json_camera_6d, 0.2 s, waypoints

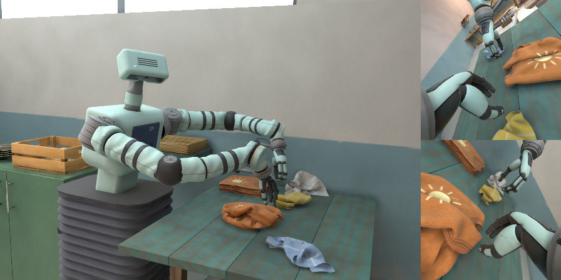R 206 213 1375, 7 99 8, 63 -10 77, 25, tips 13 21 104, 18 58 105, 4 58 106. L 270 149 1551, -3 99 16, -21 -16 97, 32, tips 13 -17 104, 18 -62 105, 3 -61 105. Base. Camera 1324, 3 -99 -16
{"right": {"position": [0.206, 0.213, 1.375], "rotation": [-0.770, -0.002, 0.638, 0.635, -0.104, 0.766], "gripper": 0.025, "thumb": [0.013, 0.021, 0.104], "index": [0.018, 0.058, 0.105], "middle": [0.004, 0.058, 0.106]}, "left": {"position": [0.270, 0.149, 1.551], "rotation": [-0.978, 0.005, -0.208, -0.206, -0.160, 0.966], "gripper": 0.032, "thumb": [0.013, -0.017, 0.104], "index": [0.018, -0.062, 0.105], "middle": [0.003, -0.061, 0.105]}, "base": [0.000, 0.000, 0.000]}

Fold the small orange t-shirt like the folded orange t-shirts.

{"right": {"position": [0.223, 0.231, 1.392], "rotation": [-0.773, 0.015, 0.634, 0.630, -0.104, 0.770], "gripper": 0.025, "thumb": [0.012, 0.021, 0.105], "index": [0.018, 0.058, 0.105], "middle": [0.004, 0.058, 0.106]}, "left": {"position": [0.275, 0.151, 1.555], "rotation": [-0.985, -0.002, -0.174, -0.171, -0.160, 0.972], "gripper": 0.032, "thumb": [0.013, -0.017, 0.105], "index": [0.018, -0.062, 0.105], "middle": [0.003, -0.061, 0.105]}, "base": [0.000, 0.000, 0.000]}
